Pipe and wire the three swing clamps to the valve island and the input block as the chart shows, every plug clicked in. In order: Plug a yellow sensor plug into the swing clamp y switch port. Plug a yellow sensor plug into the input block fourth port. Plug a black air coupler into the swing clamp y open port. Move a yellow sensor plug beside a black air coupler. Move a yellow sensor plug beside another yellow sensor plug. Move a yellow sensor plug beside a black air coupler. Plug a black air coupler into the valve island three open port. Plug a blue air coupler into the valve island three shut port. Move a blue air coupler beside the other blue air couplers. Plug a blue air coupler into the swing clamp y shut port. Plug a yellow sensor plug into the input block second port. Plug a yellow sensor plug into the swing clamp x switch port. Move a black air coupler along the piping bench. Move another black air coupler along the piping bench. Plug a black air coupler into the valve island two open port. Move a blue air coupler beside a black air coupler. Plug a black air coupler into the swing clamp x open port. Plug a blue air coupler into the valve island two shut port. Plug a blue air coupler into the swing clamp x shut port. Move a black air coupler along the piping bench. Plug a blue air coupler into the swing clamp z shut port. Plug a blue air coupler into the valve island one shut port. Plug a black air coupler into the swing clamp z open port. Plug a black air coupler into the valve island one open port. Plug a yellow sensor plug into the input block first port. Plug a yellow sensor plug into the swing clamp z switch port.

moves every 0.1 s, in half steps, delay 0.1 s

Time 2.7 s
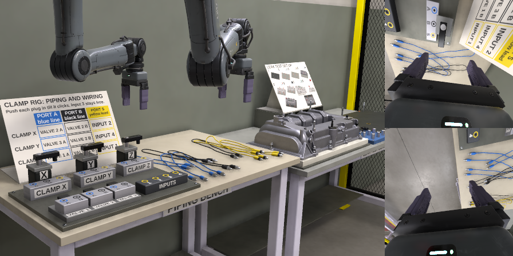C513 R534560609500600500430500571094e509526524 L447579664500600500430500571094e411532581

hold
R505498509506500498500
R510498526513500494500
R513498536518500492500
R516496537520500491500
R510496526515500495500
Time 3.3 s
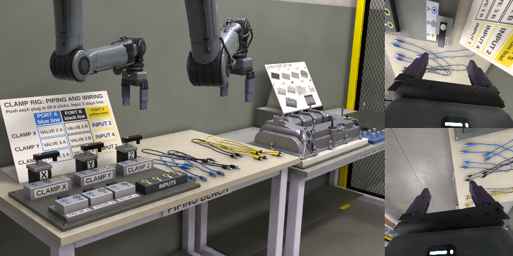C513 R536560615504599511430496571094e510526524 L447579664500600500430500571094e411532581

R506498511
R501500502
hold
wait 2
R493506479499500498460 L500500481502492499460
R486514454499500498460 L503502461503482497460
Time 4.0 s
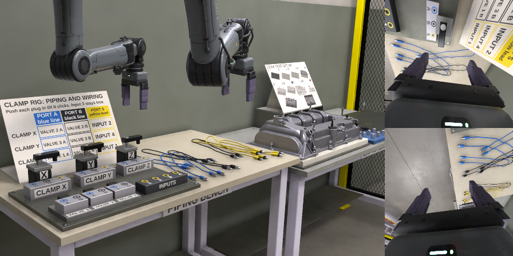C513 R537560617506599515430493571094e509526524 L447579664500600500430500571094e411532581

R479522427499502498460 L502506439503474497460
R475524414501502497500 L502506428505468496500
R471526407501500497460 L503506422505466496460
R470528405499500496460 L504506421505468496460
R472526406499498496465 L504504427507476496461
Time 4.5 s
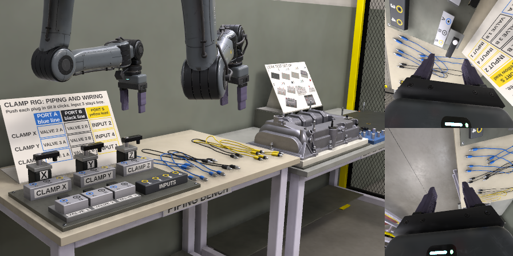C513 R531565597508598516430494571055e506532503 L448580647502600505414500551060e401530567

R472526406499496498500 L502504428507484496500
R471526407499494498500 L504506432505492494500
R471526407501490496500 L503504436503500495500
R472526406501488496500 L504504440503510497500
R472526406499486498500 L503504442505520496500
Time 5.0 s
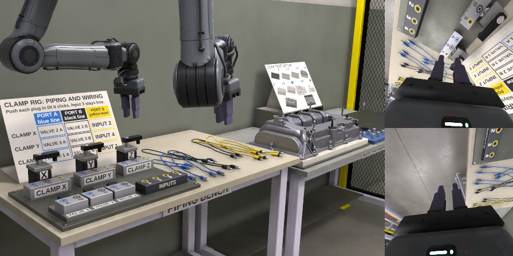C513 R523572571511598516426497568020e503530473 L449581628506599511408501539020e383523558

R471526408499482498500 L504504446505528496500
R471526407501480496500 L504502446503532497500
R473526408501480496500 L505502448503536497500
R474524412499480498500 L507504448503536497500
R476520430499484498500 L503504449503536497500
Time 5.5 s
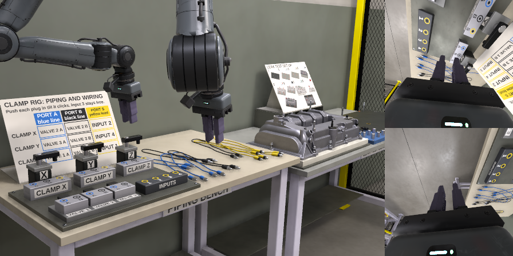C513 R515579544511598519416500554020e501516444 L450582612512599512422501562021e368516557

R483514453501488497500 L503502449503536497500
R496506474 L507502450503536497500
L504502453503534497500
L504502461503528497500
L504502472501520497500
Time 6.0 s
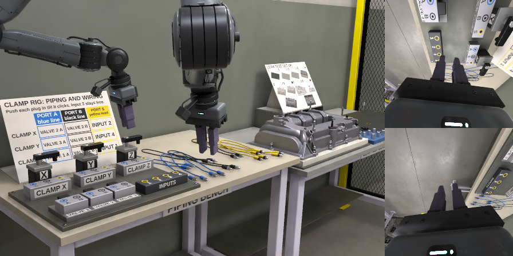C513 R511583533511597520411500546020e503507434 L451582598518598511448500585021e356510569

L502500485
L500500492500502500500
hold
hold
hold
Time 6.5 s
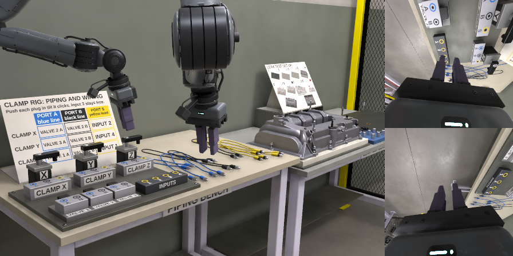C513 R512582533511597520411500546020e503507434 L451583595520597510456500590021e353509575

B503498504
B509496511
R503500501 L503500501 B517493520
B524490528
B530488535
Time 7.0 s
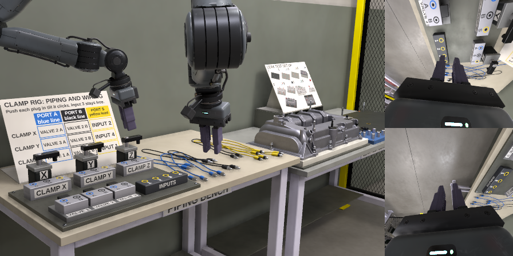C513 R515583536510597520410500543020e511507437 L453583596520597511452500588021e356509573

B535486542
B541483549
B546481555
B550480560
B554479565
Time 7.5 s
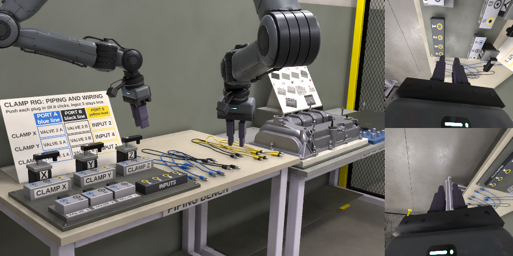C513 R534583557507597522404500527020e547507459 L462583605518597514438500578021e371509566

B558478569
B562477572
B564476574
B565476577
B565476578
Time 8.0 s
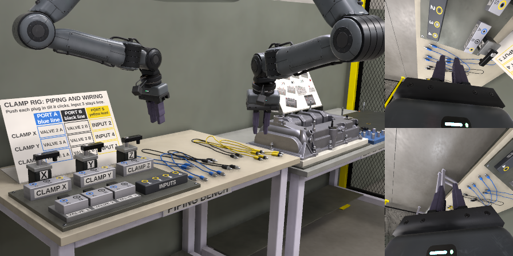C513 R555583596500597523400500500020e594507505 L473583623513597518419500559021e395509560

B565476577
B564476576
B563477574
B561477572
B557478568
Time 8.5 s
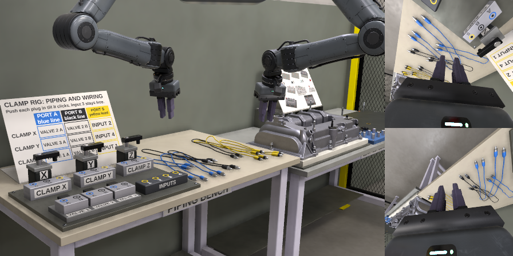C513 R565583643494597522404501471020e629507567 L479583644507597521405500532021e423509562

B553479564
B550481559
B545482554
B540484548
B534486541
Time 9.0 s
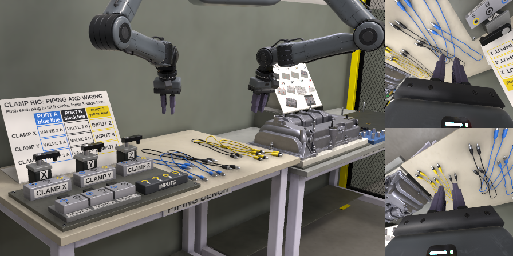C513 R562583683489597520414500448020e642507624 L478583663502597523400500509021e444509569

B528488533
B521491526
B515494519
B509496510
B503497504
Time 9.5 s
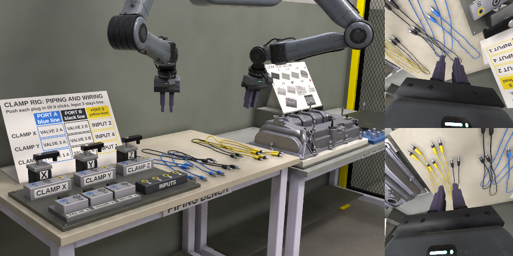C513 R557583701486597518421500438020e644507653 L476583672499597523400500496021e454509574

B500495506
B499488514
B500480522
B501472530
B501465538
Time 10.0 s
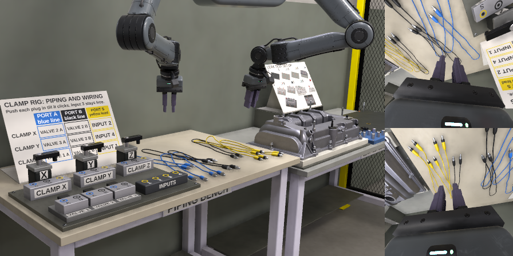C513 R559583705485597518424500435020e648507661 L480583671498597522400500492021e462509573

B502459545
B502454551
B503449556
B503444561
B503440566
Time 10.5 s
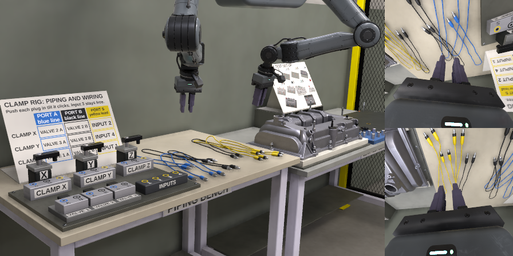C513 R569583719483597515437500422020e665507692 L497583671494597522403500474021e497509572

B504437571
B504434574
B504432575
B505431576
B505431577
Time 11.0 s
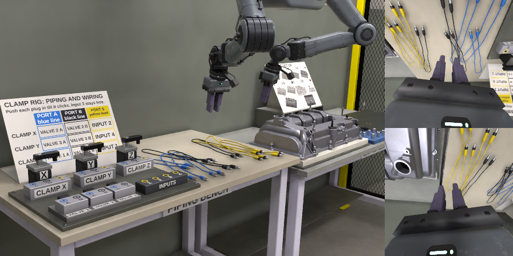C513 R579583743479597509461500408020e678507743 L523583677488597519414500449021e550509582

B505431577
B505432576
B504434573
B504437570
B503440566
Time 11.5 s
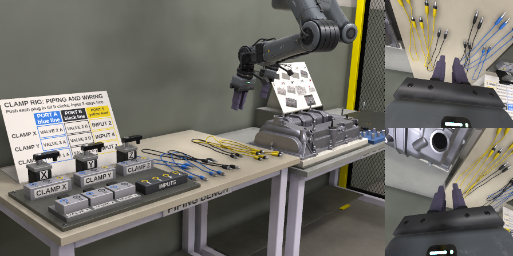C513 R581583770477597503490501401020e676507800 L546583692483597515433500426021e601509608

B503444562
B503449557
B502454551
B501460544
B501466537
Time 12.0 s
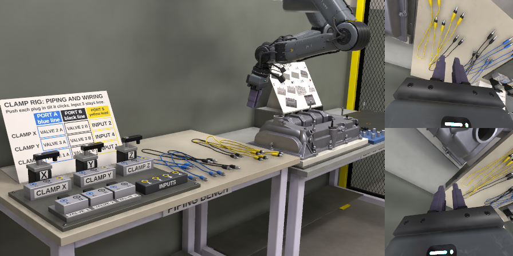C513 R577583792477597497513500401020e663507842 L562583707480597511452500412021e634509638

B501473530
B500480523
B500487515
hold
hold
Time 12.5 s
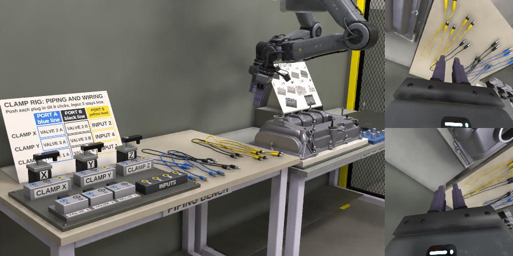C513 R574583801478597495524500403020e654507860 L568583715479597509462500408021e647509655

hold
hold
hold
hold
L502512499498500494500
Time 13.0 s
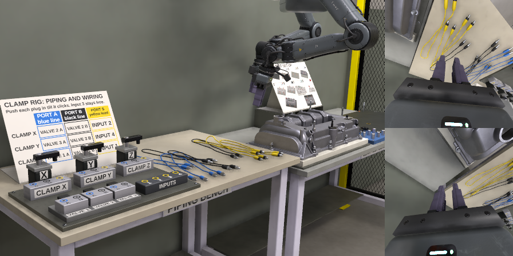C513 R574583801478597495524500403020e654507860 L568583715479597508462500408021e647509655

L504524499496500487500
L508536498491498480500
L511548494490498474500
L511554494488498470500
L515554500488498468500
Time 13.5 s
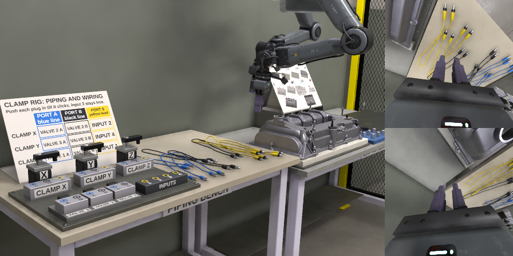C513 R574583801478597495524500403020e654507860 L569591714493600503463500407021e647514666

L510554497488498468500
L511554496488498468500
L512552498488498468500
L511552494488498468500
L511552494488498468500
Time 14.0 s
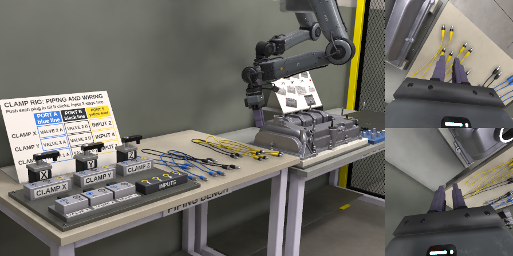C513 R574583801478597495524500403020e654507860 L573606714524597491465501406021e636524680

L511552496488498468500
L510548497488498470500
L510544497490498474500
L508532498491498480500
L504520499496498487500
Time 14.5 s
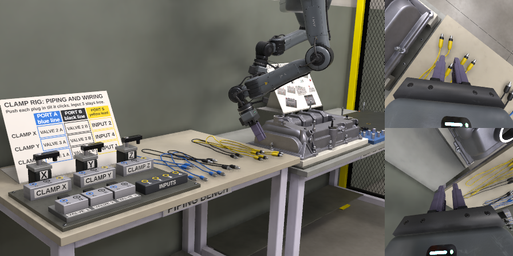C513 R574583801478597495524500403020e654507861 L576620712551584482467500406021e620531690

L502510499498500492500
hold
hold
hold
hold
hold
